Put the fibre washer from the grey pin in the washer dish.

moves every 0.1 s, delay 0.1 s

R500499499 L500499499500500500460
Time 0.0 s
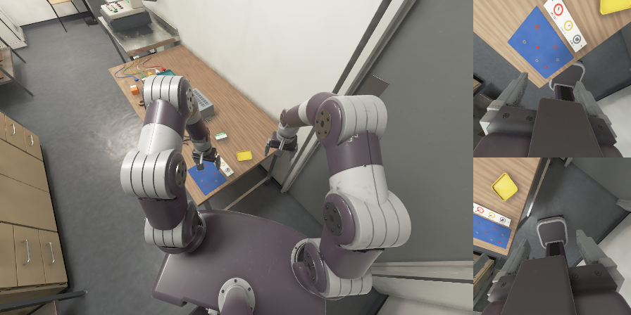C559 R548664351500600500597500475094e550559301 L467685353500600500597500475094e465564324

L505503503500500500460
L513508509501501500460
L521515515501502500470
L527521521501502500500
L530526524502502499500
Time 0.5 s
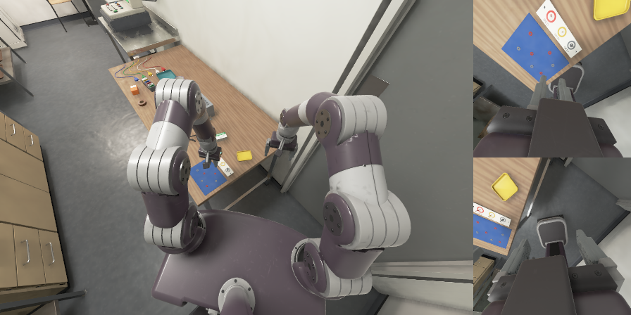C559 R548664351500600500597500475094e550559301 L475692360500600501596500473024e471571330

L530529524502503499500
L527532521502503499500
L523534517502502499500
L516531511
L509524506
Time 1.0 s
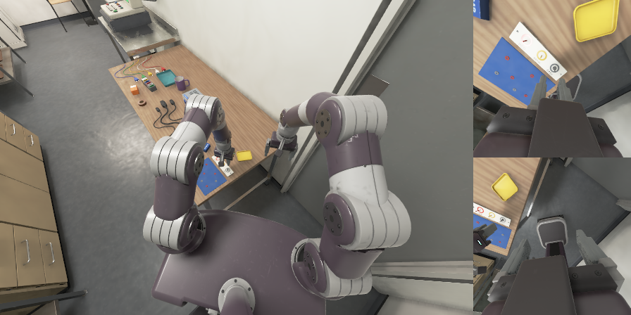C559 R548664351500600500597500475094e550559301 L488709370500600502595500470024e480589338

L504516502
L501508499
L500502499
hold
hold
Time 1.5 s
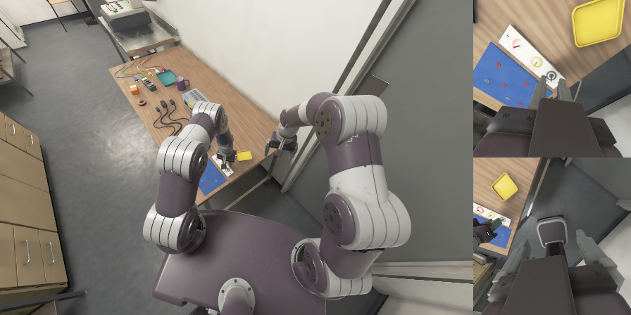C559 R548664351500600499597500475094e550559301 L489714370501600503595500470024e481593339

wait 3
L500498498
hold
hold
L500501499500501500494
L500509499
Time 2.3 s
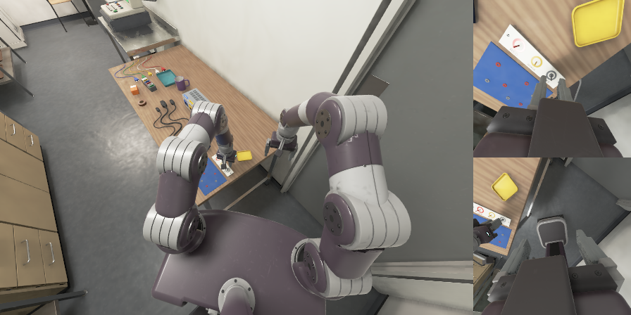C559 R548664351500600499597500475094e550559301 L489714370501600503595500470024e481593339

L500518500
L501521500
L501520500
L500514499
L500509499
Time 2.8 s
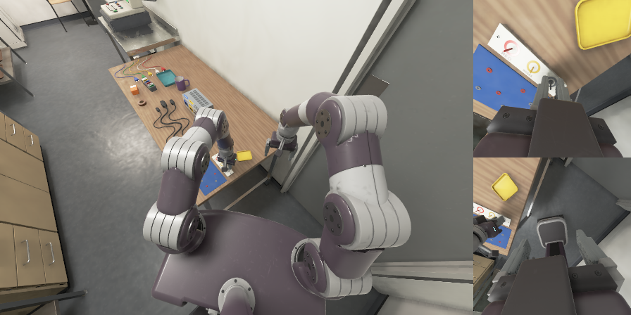C559 R548664351500600499597500475094e550559301 L490724370501600503595500469018e481603341

L500505499
L500503499
L500502499
hold
hold
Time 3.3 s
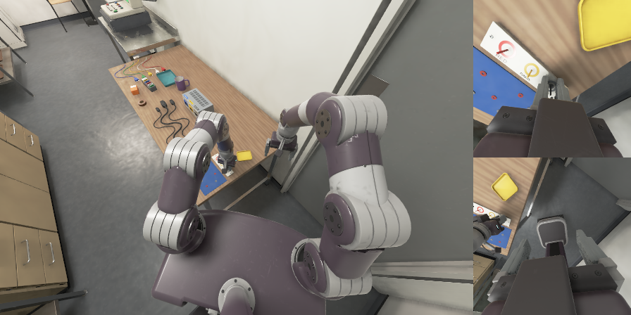C559 R548664351500600500597500475094e550559301 L490726371501600503595500469018e481605341

L500500499500500500491
hold
hold
hold
hold
L500500499501500500497
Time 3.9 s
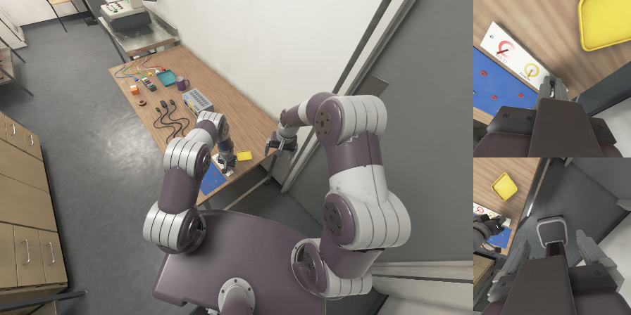C559 R548664351500600499597500475094e550559301 L490726371501600503595500469011e481605341

hold
hold
L500497498500500500494
L500492498
L500488498
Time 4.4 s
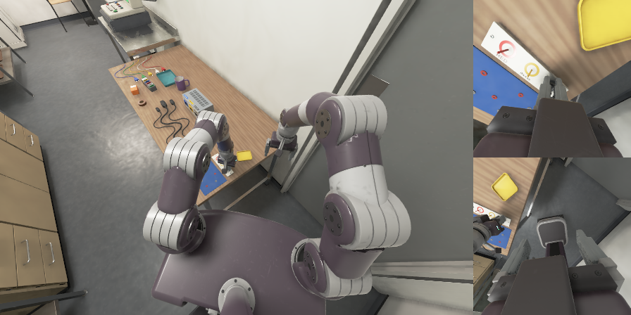C559 R548664351500600499597500475094e550559301 L490725370501600504595500469011e481603341

L500486498
L500485498
L500483498
L501480498
L502477501
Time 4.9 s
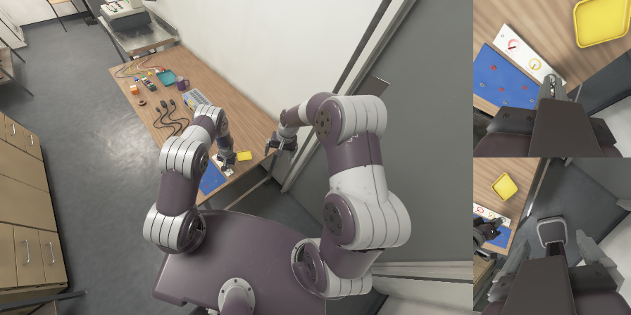C559 R548664351500600499597500475094e550559301 L490716370501600504595500469011e481595339

L508479507
L516484515
L526492525
L534499533
L537506535
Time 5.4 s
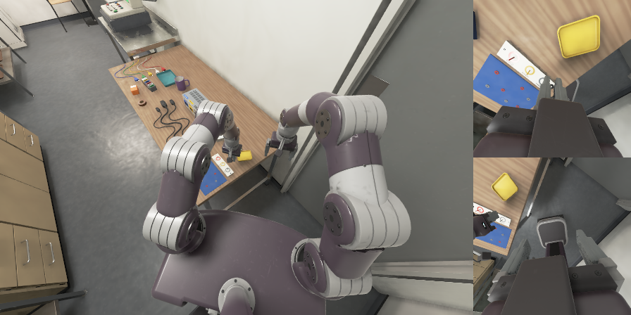C559 R548664351500600500597500475094e550559301 L498710379500600503595501469011e485593339

L536511533
L529516527
R500499498 L521519519
L512517510
L504512504
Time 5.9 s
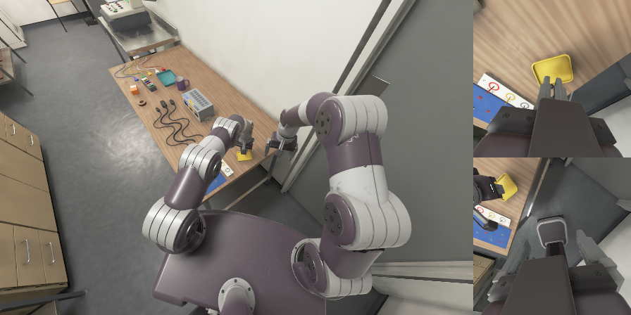C559 R548664351500600500597500475094e550559301 L514718393500600503595501469011e493616342

hold
L500501499
hold
hold
L499507499
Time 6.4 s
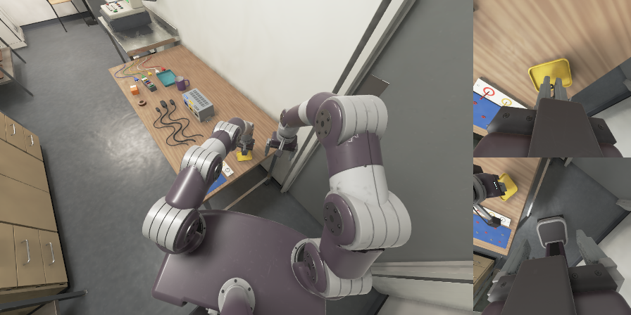C559 R548664351500600499597500475094e550559301 L514720393501600504595500469011e493617342

L499514499
L500514500
L500510500
L500507499
L500504499
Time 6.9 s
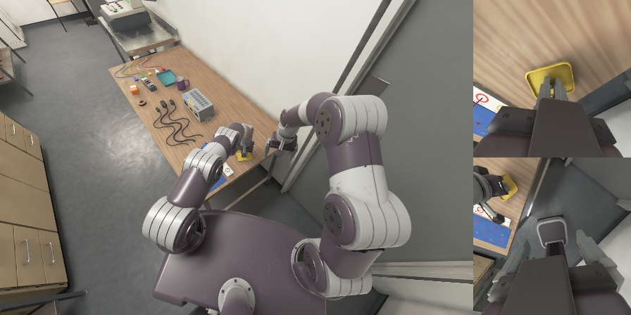C559 R548664351500600499597500475094e550559301 L514726393501600503595500469011e492625341

hold
hold
hold
L499499499500500500511
hold
hold
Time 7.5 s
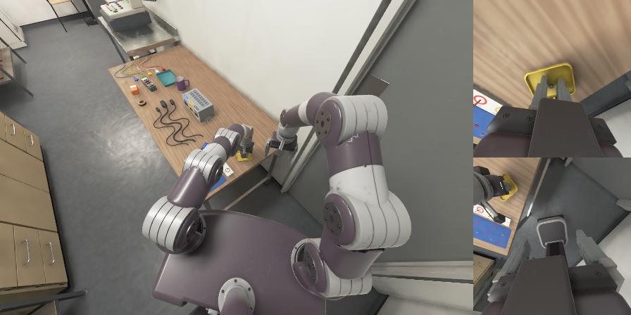C559 R548664351500600499597500475094e550559301 L514727393501600503595500469022e492626341

hold
L500494498
L500486497
L498475494
L496463490
L494460485
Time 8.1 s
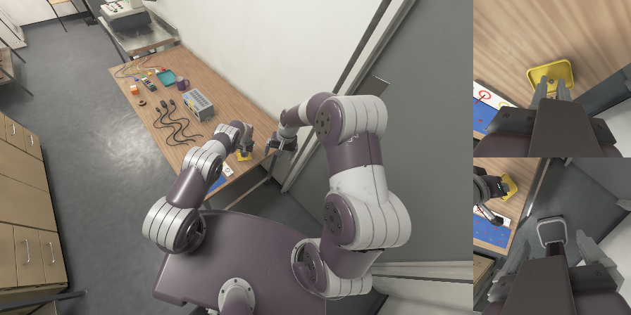C559 R548664351500600499597500475094e550559301 L514719392501600504595500469022e492612341

L492464480
L493475483
L496488491
hold
hold
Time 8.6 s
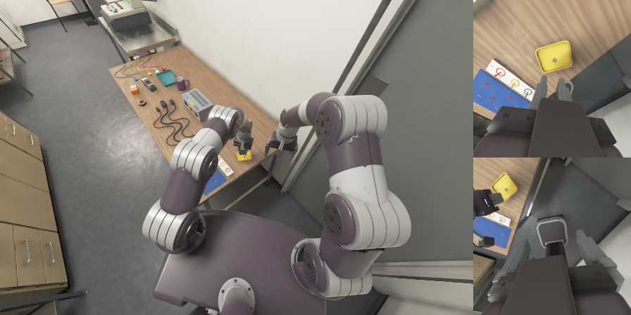C558 R548664351500600499597500475094e550559301 L511706386501600504595500469022e492598340

hold
hold
hold
hold
hold
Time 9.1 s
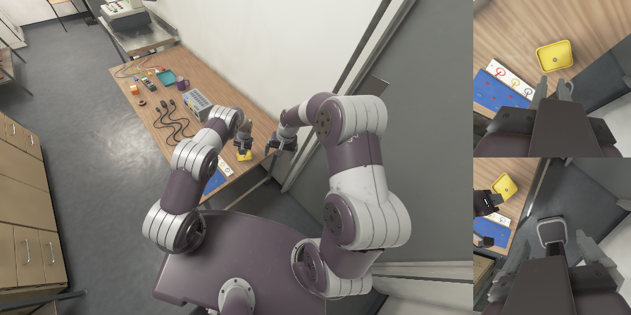C559 R548664351500600499597500475094e550559301 L511707386501600504595500469022e491598340

hold
hold
hold
hold
hold
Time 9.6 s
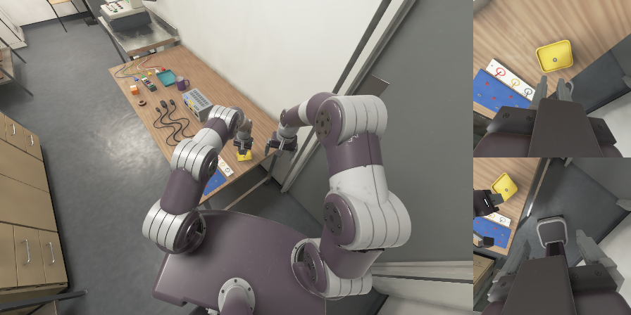C559 R548664351500600499597500475094e550559301 L511707386501600503595500469022e491598339

hold
hold
hold
hold
hold
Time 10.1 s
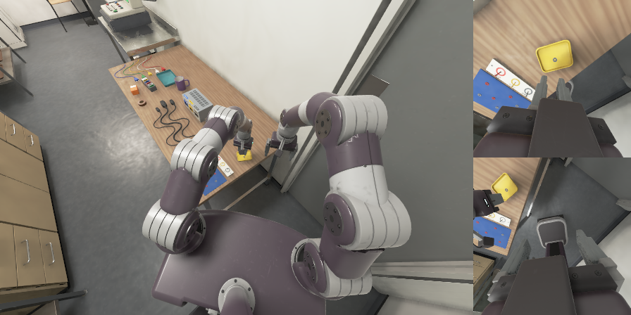C559 R548664351500600499597500475094e550559301 L511707386501600503595500469022e491598339

done
